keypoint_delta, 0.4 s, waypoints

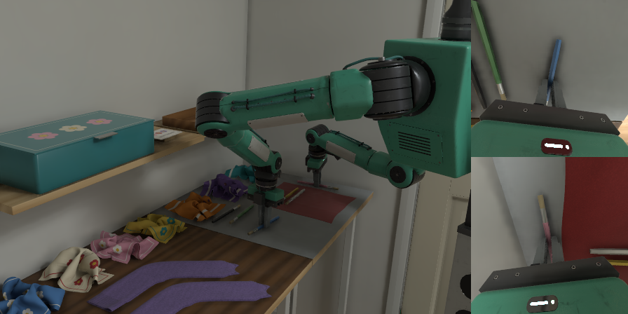R 343 674 1858, 9 98 16, -44 18 -88, 10. L 111 674 1472, 0 100 -1, 79 -1 -61, 10. Base. Camera 689, 1 30 96, 100 -3 0

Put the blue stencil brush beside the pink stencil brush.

R494471488493502493503498509 L502474505492499507508499495 B500500500
